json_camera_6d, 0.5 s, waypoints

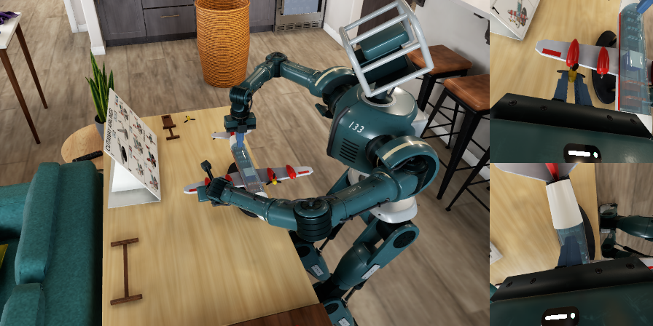R -19 -75 1535, -1 77 63, 97 -14 20, 0. L -108 98 1342, -18 10 98, 97 -16 19, 14. Base. Camera 1069, 1 -77 -64
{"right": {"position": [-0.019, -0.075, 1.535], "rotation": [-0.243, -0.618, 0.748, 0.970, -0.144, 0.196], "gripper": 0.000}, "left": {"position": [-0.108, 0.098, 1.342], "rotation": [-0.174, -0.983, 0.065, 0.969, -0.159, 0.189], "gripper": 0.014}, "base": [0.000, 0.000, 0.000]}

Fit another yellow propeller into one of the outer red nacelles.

{"right": {"position": [-0.019, -0.065, 1.543], "rotation": [-0.243, -0.617, 0.749, 0.970, -0.152, 0.190], "gripper": 0.000}, "left": {"position": [-0.113, 0.118, 1.362], "rotation": [-0.175, -0.982, 0.066, 0.969, -0.160, 0.190], "gripper": 0.007}, "base": [0.000, 0.000, 0.000]}
